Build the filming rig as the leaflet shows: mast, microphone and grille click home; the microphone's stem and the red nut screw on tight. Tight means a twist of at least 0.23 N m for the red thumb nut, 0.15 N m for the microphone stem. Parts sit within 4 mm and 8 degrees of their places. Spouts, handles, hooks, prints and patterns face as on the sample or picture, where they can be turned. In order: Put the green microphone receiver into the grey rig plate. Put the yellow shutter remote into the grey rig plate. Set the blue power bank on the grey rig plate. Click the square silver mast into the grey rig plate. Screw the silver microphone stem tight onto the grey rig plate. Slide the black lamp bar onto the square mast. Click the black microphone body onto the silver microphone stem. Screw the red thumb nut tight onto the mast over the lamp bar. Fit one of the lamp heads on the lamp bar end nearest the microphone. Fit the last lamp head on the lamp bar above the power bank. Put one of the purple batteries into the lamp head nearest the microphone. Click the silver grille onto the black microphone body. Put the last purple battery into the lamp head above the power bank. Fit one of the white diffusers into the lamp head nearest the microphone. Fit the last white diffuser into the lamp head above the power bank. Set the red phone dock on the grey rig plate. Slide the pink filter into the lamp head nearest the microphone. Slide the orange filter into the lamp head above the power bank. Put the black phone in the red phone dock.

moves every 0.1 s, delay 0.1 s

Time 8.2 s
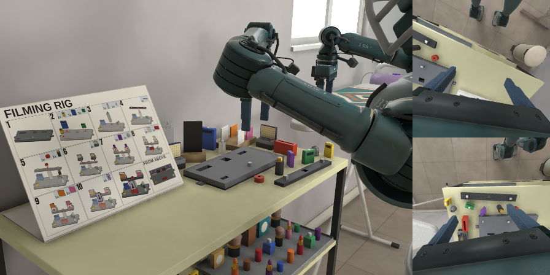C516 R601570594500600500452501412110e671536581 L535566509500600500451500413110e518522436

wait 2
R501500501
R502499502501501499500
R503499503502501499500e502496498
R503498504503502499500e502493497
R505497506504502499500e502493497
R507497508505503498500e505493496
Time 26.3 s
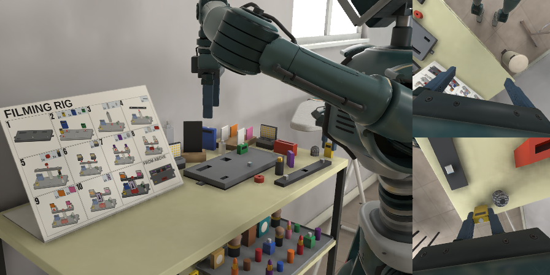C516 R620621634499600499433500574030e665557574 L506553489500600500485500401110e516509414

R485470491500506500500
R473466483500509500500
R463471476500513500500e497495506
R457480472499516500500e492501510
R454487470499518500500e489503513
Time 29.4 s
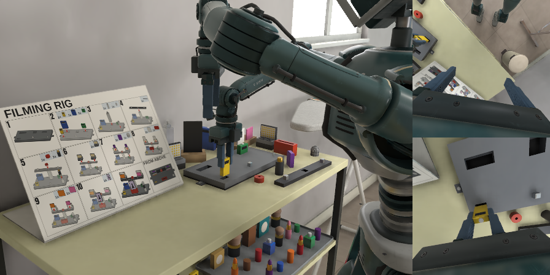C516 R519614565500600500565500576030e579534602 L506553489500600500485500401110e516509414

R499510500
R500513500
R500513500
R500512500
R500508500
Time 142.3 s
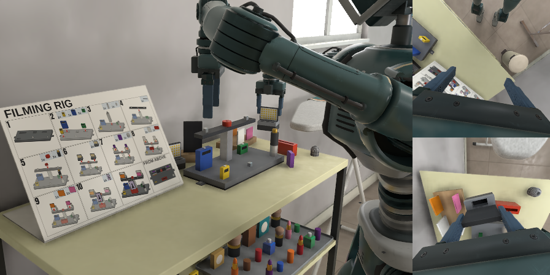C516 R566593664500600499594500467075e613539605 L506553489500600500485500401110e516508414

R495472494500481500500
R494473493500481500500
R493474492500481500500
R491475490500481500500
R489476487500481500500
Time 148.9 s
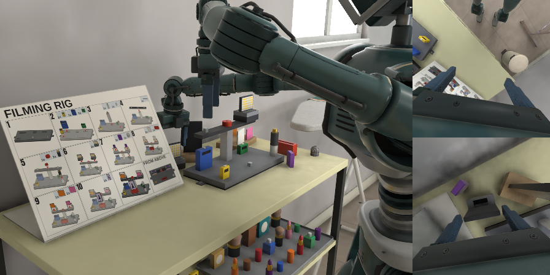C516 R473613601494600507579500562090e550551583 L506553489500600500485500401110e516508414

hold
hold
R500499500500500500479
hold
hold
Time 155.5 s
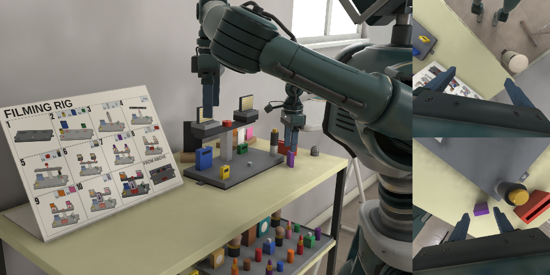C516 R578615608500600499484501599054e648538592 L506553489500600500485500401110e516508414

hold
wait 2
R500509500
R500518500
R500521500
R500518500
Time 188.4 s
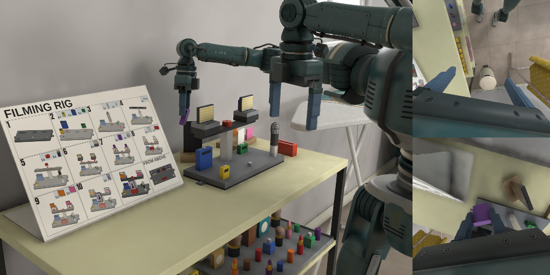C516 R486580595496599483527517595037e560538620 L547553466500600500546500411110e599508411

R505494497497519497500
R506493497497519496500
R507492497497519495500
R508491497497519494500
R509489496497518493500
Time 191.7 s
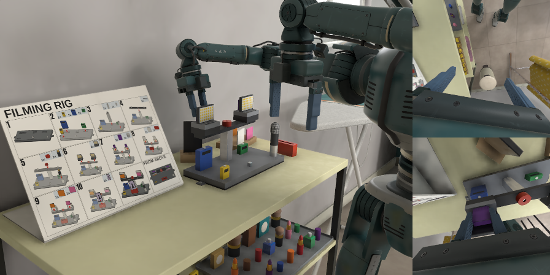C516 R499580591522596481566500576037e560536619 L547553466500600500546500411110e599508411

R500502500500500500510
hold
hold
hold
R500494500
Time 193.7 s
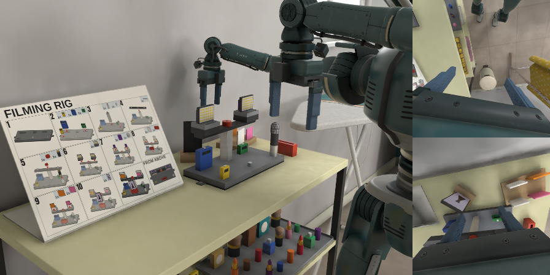C516 R509583640496600498559505581075e582549629 L547552466500600500545500411110e599508411

R531516540507496508500e539518503
R529523536507496508500e537520500
R524531530506496507500e534521497
R518539523506497506500e529519495
R511539514504499505500e521516495
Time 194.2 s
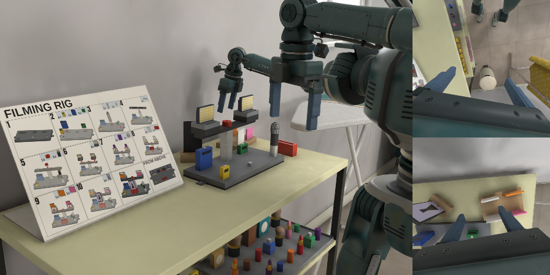C516 R524596661480598510551502586075e605561630 L547553466500600500546500411110e599508411

R505531507503500503500e512511496
R501519502e506507497
R500508500501500501500
hold
hold
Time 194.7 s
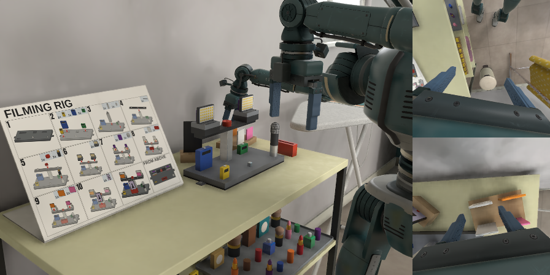C516 R526607664476596513551501586075e609564629 L547553466500600500546500411110e599508411

hold
R499505501
R497511502
R496517502
R496519503
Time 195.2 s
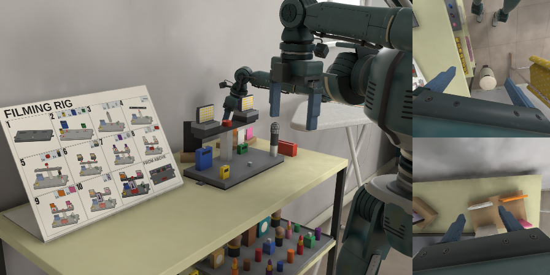C516 R525611664476596513551501586075e608565628 L547553466500600500546500411110e599508411

R496517503
R497513502
R498507501e497505498
hold
hold
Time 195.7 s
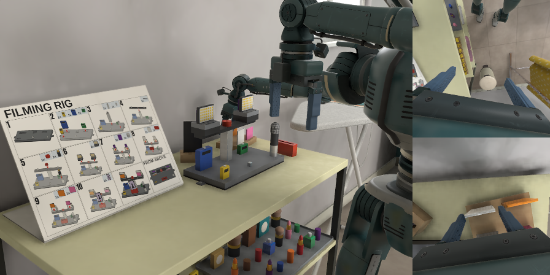C516 R524617665476596513551501586075e606566628 L547553466500600500545500411110e599508411

R501500500500500500481
hold
R500500500
hold
R500499500
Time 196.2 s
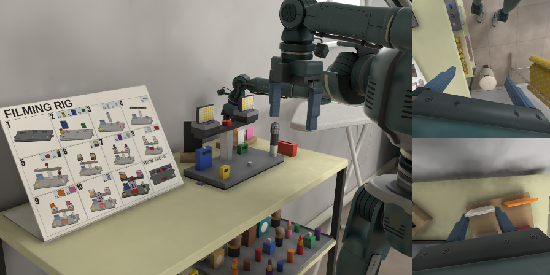C516 R524617665476596513551501586058e606566628 L547553466500600500546500411110e599508411

R500492500
R500482499
R500469498
R501459497500501500500e500490504
R503453493500502500500e501492503
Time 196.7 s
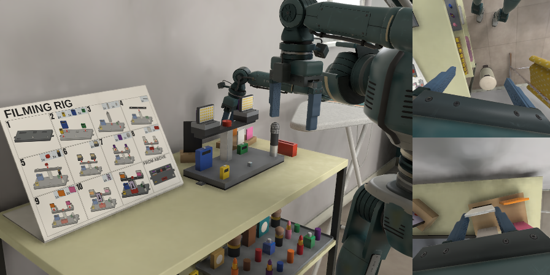C516 R524605665476596513551501586058e607563629 L547553466500600500546500411110e599508411

R505450489500503501500e503493502
R508450484500502502500e505492502
R511452480500501502500e507494501
R513455476500500503500e512492501
R515457474500499505500e518489501
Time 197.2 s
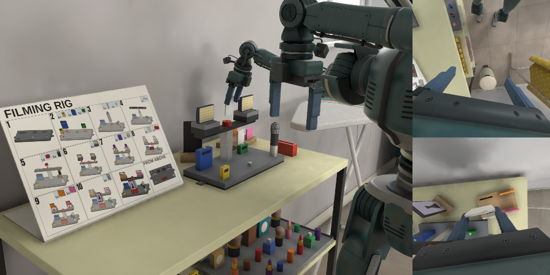C516 R529579656472595515553503584058e610559630 L547553466500600500545500411110e599508411

R517459471499498506500e524484501
R518461468499496507500e524488499
R519463466499495507500e526489497
R521467464499495506500e523494496
R522474462499497504500
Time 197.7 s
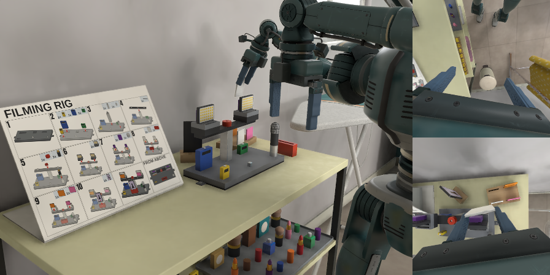C516 R540559640461591513547508588058e622553629 L547553466500600500545500411110e599508411

R521484461499499501500
R517503468499503497500
R511522477499508493500
R504532489498511490500e507487500
R500532497499512490500e502482502
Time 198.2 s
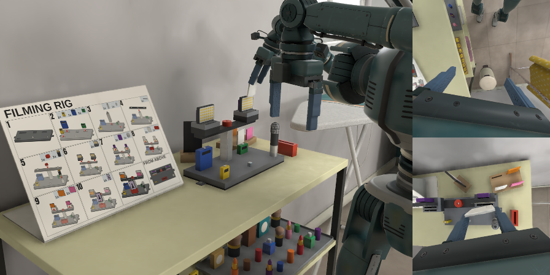C516 R547561626466593515554506584058e627553628 L547553466500600500546500411110e599508411

R498526501499511492500
R498517501500507494500
R499508501500504497500
hold
R500500500
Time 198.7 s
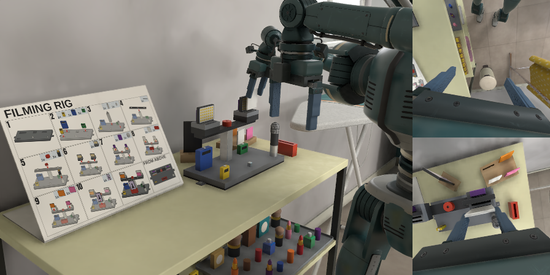C516 R546571626479596518565500576058e626547629 L547553466500600500546500411110e599508411

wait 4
R499500500
hold
hold
hold
R498500502
R496501504
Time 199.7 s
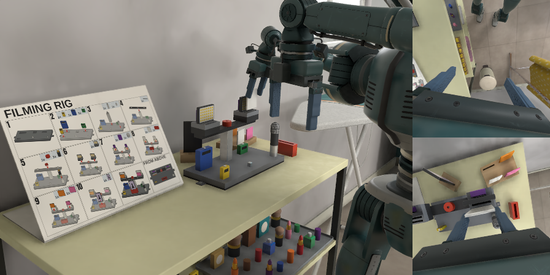C516 R546571626479596518565500576058e626547629 L547553466500600500546500411110e599508411

R494502505
R495503504
R497507503
R499511501
R500512500
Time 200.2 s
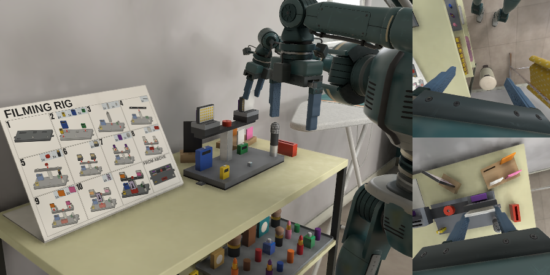C516 R544574628479596518565500576058e625547629 L547553466500600500545500411110e599508411

R500512500
R500508500
hold
hold
hold
R500501500499499500510
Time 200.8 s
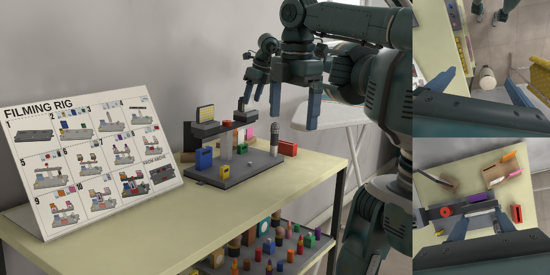C516 R544577628479596518565500576058e626547629 L547553466500600500546500411110e599508411

hold
R500501500500500500500
hold
R500494500e497502501
R500485500
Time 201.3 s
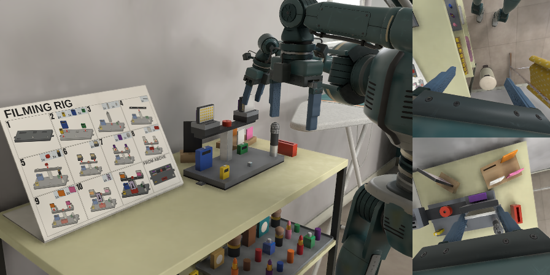C516 R544576628479596518565500576068e626547629 L547553466500600500546500411110e599508411

R498475503499500500500
R497469507499500499500e491482504
R495474519499498498500e491476504
R491486536498497496500 Le500499500
R489501547496496495500
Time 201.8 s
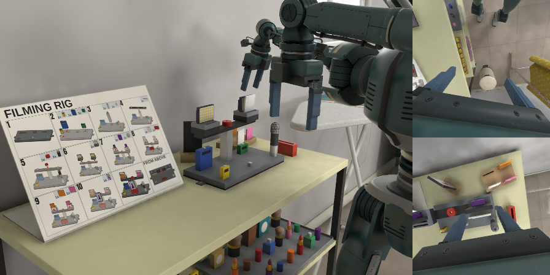C516 R542564636481597515563500578068e621539631 L547553466500600500546500411110e599509411

R488515550496496494500
R491530543497496494500
R493541533497495494500
R496550522496495494500e488507502
R498554514496495494500e488511502 Le499501501
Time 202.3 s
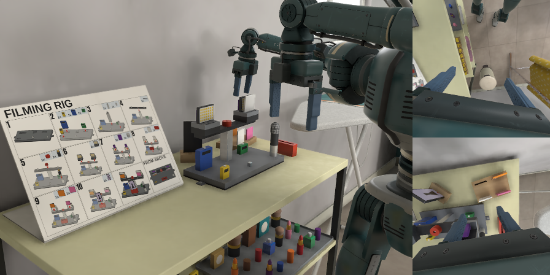C516 R537580655491599506556500583068e613538632 L547553466500600500546500411110e599508411

R500555509496496494500e488511501
R500555505497496495500e488509501
R501548502498497496500e491510500
R500535501498498498500
R500521500499499499500
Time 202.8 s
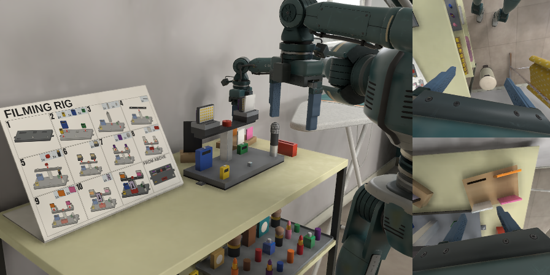C516 R536605658499600499551501586068e607543633 L547552466500600500546500411110e599508411

hold
hold
hold
hold
hold
R500509500e500507500
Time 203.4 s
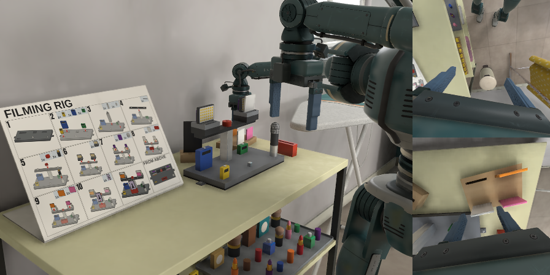C516 R536608658500600499551501586068e607544633 L547553466500600500546500411110e599508411

R500518500500499500500e498510500
R500523500
R500521500
R501514500
hold
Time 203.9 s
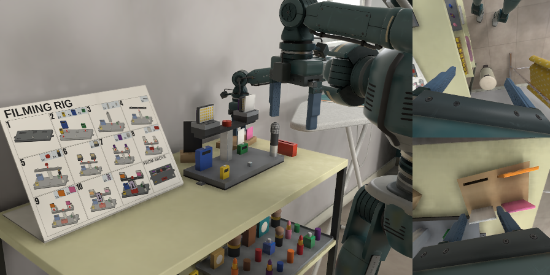C516 R536617657500600499550501587068e606547633 L547553466500600500545500411110e599509411

hold
R500500500500500500488
hold
hold
hold
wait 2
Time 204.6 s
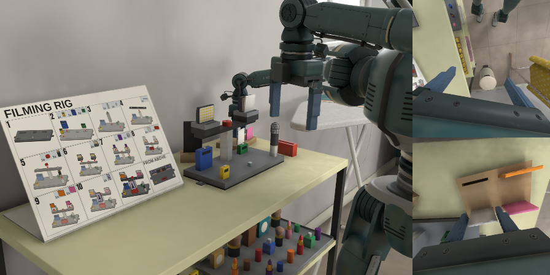C516 R536617657500600499550501587058e606547633 L547553466500600500545500411110e599509411

R500498499
R500490500
R500480500500499500500
R500467500500494500500
R500458500500488500500e505493500
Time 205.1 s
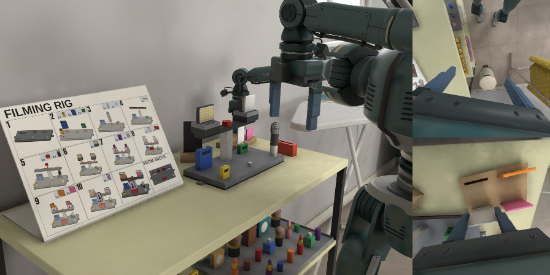C516 R536609657500600499547501588058e607544633 L547553466500600500546500411110e599509411

R500455500500483500500e503494500
R500457500500481500500
R499463500500480499500
R499469500500480499500
R499471500500480500500
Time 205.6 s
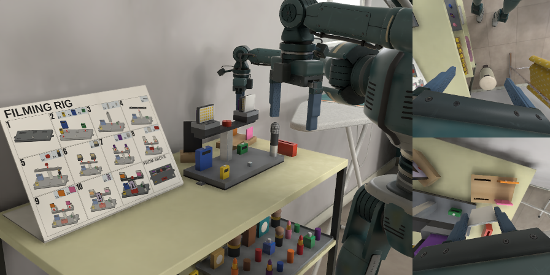C516 R537588658500600500515500599058e607540633 L547553466500600500546500411110e599509411

R500472500500480500500e497495499
R500472499500480500500e496493500
R498472498500480500500e495485500
R494474495500480500500e494476499
R490479490500480500500e494478498
